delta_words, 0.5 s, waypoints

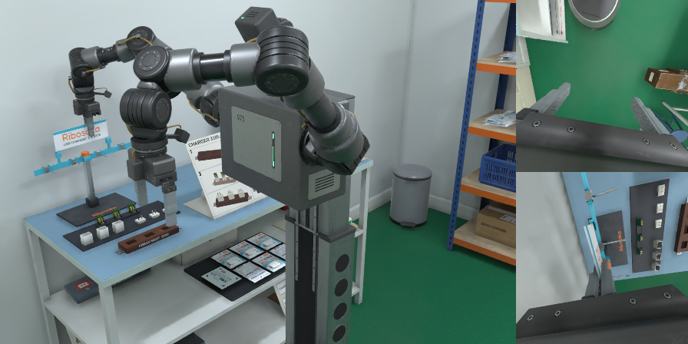R -636 603 1912, 0 100 0, 74 0 -68, 1. L -213 470 973, 0 100 0, 62 0 -79, 110. Base. Camera 1703, -1 38 93, 100 2 0

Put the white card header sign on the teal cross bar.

R down 12 tipaway 0 close 1 L right 0 B500500500
